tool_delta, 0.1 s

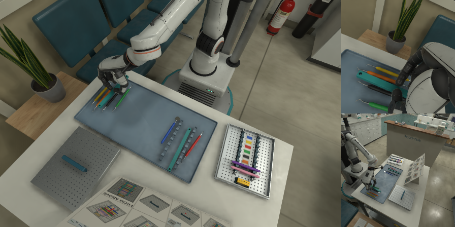R -220 635 442, -14 97 -21, -85 0 53, 0, tips 25 51 155, 26 80 157, 9 62 95, -14 57 85, -30 57 77. Base. Camera 682, 4 88 47, 100 -4 0

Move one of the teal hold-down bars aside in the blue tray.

R506452485500500500500t501508497i501494496m500500496r499501496l500501497 B500500500
